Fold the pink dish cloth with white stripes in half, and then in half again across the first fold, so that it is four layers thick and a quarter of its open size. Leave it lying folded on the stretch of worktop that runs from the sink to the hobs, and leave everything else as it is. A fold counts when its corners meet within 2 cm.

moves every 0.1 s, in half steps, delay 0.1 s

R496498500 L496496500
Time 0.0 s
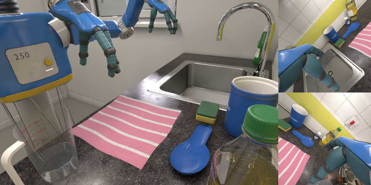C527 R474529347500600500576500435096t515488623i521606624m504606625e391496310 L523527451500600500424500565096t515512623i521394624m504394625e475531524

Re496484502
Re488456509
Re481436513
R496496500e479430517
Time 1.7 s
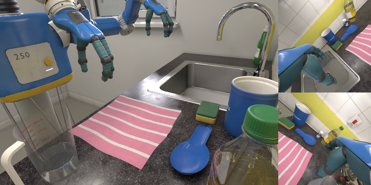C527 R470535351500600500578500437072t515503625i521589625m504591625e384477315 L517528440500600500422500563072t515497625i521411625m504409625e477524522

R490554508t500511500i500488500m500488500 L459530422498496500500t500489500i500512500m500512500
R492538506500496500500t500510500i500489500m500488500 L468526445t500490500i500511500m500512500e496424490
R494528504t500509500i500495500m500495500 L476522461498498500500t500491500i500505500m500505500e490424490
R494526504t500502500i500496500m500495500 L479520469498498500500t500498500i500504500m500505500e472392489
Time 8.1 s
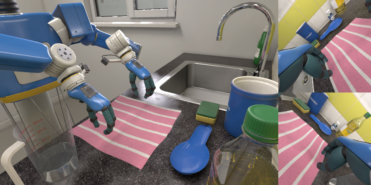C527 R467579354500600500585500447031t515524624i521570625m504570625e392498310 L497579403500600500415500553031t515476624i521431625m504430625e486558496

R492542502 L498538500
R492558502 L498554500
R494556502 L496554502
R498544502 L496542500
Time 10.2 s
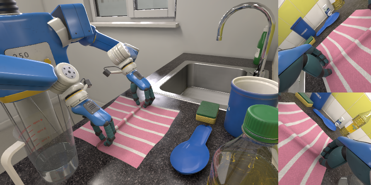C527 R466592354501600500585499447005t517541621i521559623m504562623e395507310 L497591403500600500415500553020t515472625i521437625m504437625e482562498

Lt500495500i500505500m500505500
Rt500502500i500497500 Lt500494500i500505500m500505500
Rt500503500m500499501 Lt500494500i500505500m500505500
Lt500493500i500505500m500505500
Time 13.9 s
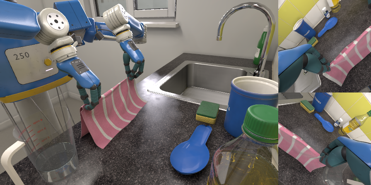C527 R457560361480597513582524448000t516543622i521556625m504555624e387487311 L487560409479597513418475552000t514462625i521450625m504452625e496535493

R461456522509500514500t500505499 L461454522509500514500e502430508
R473468515506500510500i500495499 L473468515507500512500
L484486509
Ri499494498m500499500
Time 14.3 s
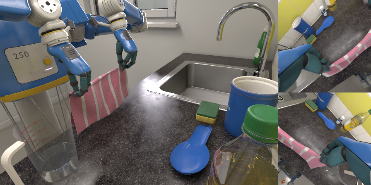C527 R450552365472594518580533450000t516543623i521556625m504555624e384482311 L481552413471594518420466550000t514462625i521450625m504452625e497521495

R498498500t500506498m500498500
hold
Ri500494498
Rt501506498
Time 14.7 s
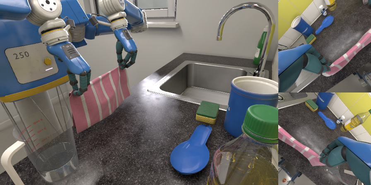C527 R450552365471594518580534450000t515543623i521556625m504554624e384482311 L481552413471594518421465550000t514462625i521450625m504452625e496521495

R496498500
R496498502 L496498498
hold
R496498500
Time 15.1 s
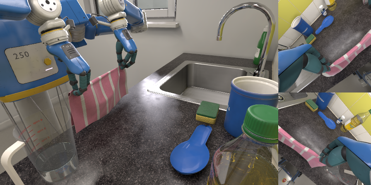C527 R450552365472594518580534450000t516543623i521556625m504554624e384482311 L480552413471594518421465550000t514462625i521450625m504452625e497521495

hold
hold
hold
hold
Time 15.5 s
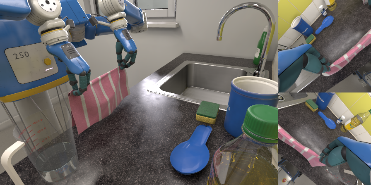C527 R450552365472594518580534450000t516543623i521556625m504554624e384482311 L480552413471594518421465550000t514462625i521450625m504452625e497521495

hold
hold
hold
hold
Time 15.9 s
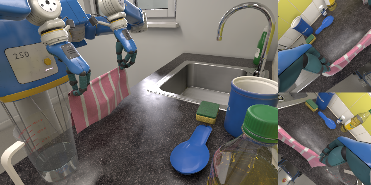C527 R450552365472594518580534450000t516543623i521556625m504554624e384482311 L480552413471594518421465550000t514462625i521450625m504452625e497521495

hold
hold
hold
hold
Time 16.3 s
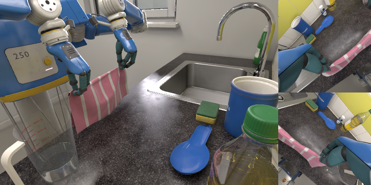C527 R450552365472594518580534450000t516543623i521556625m504554624e384482311 L480552413471594518421465550000t514462625i521450625m504452625e497521495

hold
hold
hold
R514504489502500502500 L514504491502500502500
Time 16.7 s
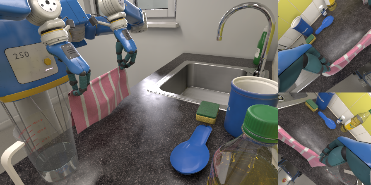C527 R450552365472594518580534450000t516543623i521556625m504554624e384482311 L480552413471594518421465550000t514462625i521450625m504452625e497521495

R531510479502500504500 L531510479e507504484
R554522464504500506500e528526505 L554522464504500504500e511502476
R566532457504500506500 L566532455504500506500e513510467
R572540453504500506500 L572540453504500506500
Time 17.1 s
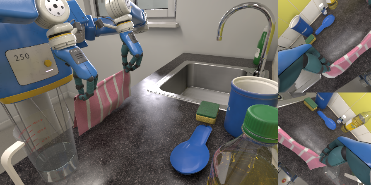C527 R457555361469593520579537451000t516543623i521556625m504554624e386485312 L487555409469593520421463549000t514462625i521450625m504452625e498521492

R570550453502500506500 L570548455504500506500
R568552455502500504500 L568552457502500504500
R564556457502500504500 L564556457502500504500
R560562459504500504500 L560562459502500504500
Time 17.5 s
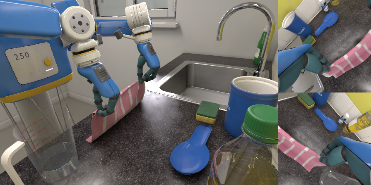C527 R470564353465591522577541452000t516543623i521556625m504554624e394492313 L501564401465591522423458548000t514462625i521450625m504452625e500526485

R560564461504500504500 L558564459504500506500
R556568462504500504500 L556568462504500506500
R554568464502500506500 L554568464502500504500
R549564468502500506500 L549564468502500504500
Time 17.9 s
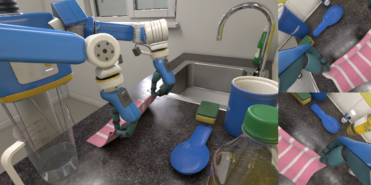C527 R482577345462589525575546453000t516543623i521556625m504554624e403502316 L512577393461588525425453547000t514462625i521450625m504452625e501533476

R541556472502500504500 L543556472502500504500
R533544479504500502500 L533544479502500504500
R523532483502500502500 L523530483502500502500
R512516491 L512514489
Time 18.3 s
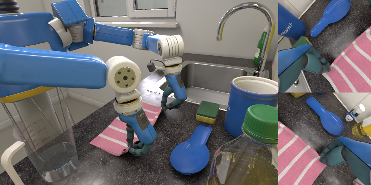C527 R490588340458587527574549454000t516543623i521556625m504554624e410512322 L520588388458587527427450546000t514462625i521450625m504452625e501538469

R502504496
hold
hold
hold
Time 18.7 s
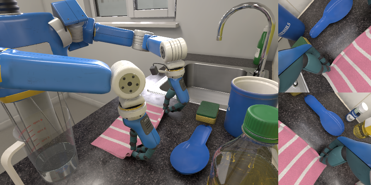C527 R491589339458587526574550454000t516543623i521556625m504554624e412515324 L522589387458587527427450546000t514462625i521450625m504452625e501539466

hold
R486480507 L488482507
R475464515500500498500 L477464513498500498500
R459442524498500496500 L463442522498500496500
R449432530498500494500 L453432528498498496500
